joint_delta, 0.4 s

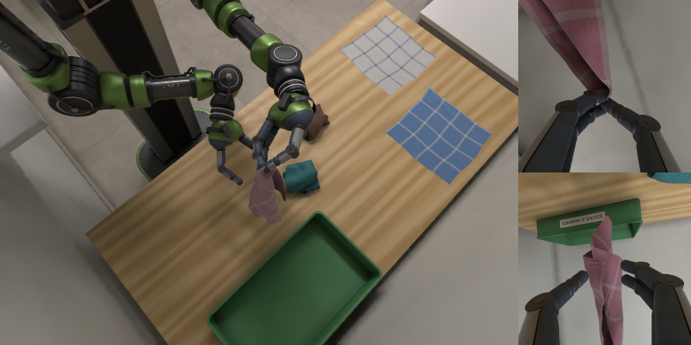R joints -60 0 83 -71 -108 0, 466 -4 995, 93 -16 -34, 17 99 0, 46, tips 0 -32 146, 12 31 147, -12 31 146. L joints -9 -10 112 99 -22 151, 534 -13 1200, 38 -92 -7, 83 31 47, 0, tips 0 3 143, 12 -2 147, -12 -2 146. Torso joints 784. Base. Camera 675 -167 1750, -24 23 -94, 68 74 1

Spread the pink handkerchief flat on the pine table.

R515504492498515499501t500500500i500500500m500500500 L500500500501501500500t500480488i500520489m500518489 B500500500
